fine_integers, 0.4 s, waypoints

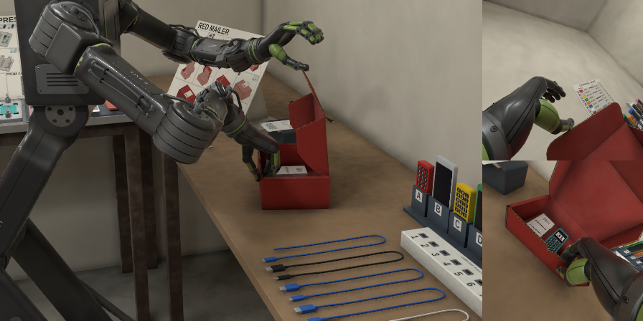R 426 -49 853, 0 1 -100, 98 22 1, 0, tips 17 43 122, 21 56 125, 5 53 124, -12 50 121, -28 53 109. L 538 34 1122, 72 -62 -31, -24 20 -95, 52, tips 15 -13 124, 21 -80 126, 4 -80 125, -12 -81 122, -28 -82 110. Base. Camera 356 -1595 1471, 2 94 -35, 100 -2 -1
42554,-4903,85305,-19640,-24494,-139,0,1688,4325,12193,2064,5568,12472,519,5288,12398,-1237,4953,12095,-2805,5272,10920,53808,3357,112170,-9278,20110,-14549,5162,1514,-1343,12426,2110,-7971,12571,413,-8040,12529,-1226,-8079,12179,-2775,-8248,10953,0,0,0

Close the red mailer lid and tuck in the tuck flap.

42174,-4984,84478,-19614,-24384,-32,0,2127,7706,10022,1983,3395,11417,499,4315,11896,-1152,4508,11902,-2797,5268,10921,51003,3483,106906,-9267,20097,-14583,5303,1488,-1186,12487,2106,-7987,12572,419,-8004,12533,-1222,-8095,12181,-2769,-8264,10950,-4,-63,-4
